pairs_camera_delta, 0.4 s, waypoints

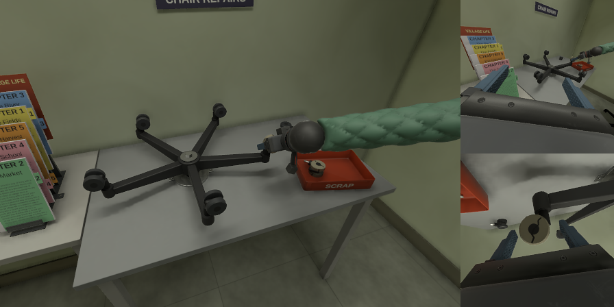R 148 -32 792, -25 5 97, -95 20 -26, 85. L -560 86 322, 45 -48 75, 88 37 -29, 110. Base. Head -12 37. Camera 597, 0 -80 -61

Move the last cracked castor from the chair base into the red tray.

R: position x=-3 y=+1 z=+14 rotation rx=+0.5 ry=-0.2 rz=+0.2 | L: position x=+0 y=+0 z=+0 rotation rx=+0.1 ry=+0.0 rz=+0.0 | base forward=+0 left=+1 turn_left=+0.0
